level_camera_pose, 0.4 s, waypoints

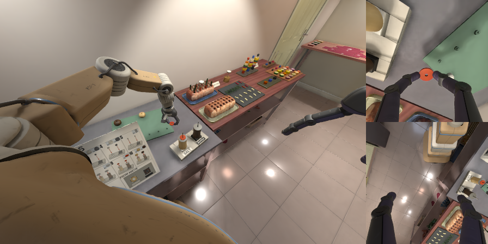R 324 240 148, 0 100 0, -87 0 50, 126, tips 0 -74 146, 0 74 147. L -74 588 517, 4 99 14, -95 0 30, 25, tips 0 20 146, 0 -22 146. Base. Head 30 48. Camera 679, 0 75 67, 100 0 0
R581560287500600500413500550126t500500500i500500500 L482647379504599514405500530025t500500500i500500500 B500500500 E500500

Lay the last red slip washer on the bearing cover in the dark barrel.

L510620367502599514402499519010t500490497i500513496
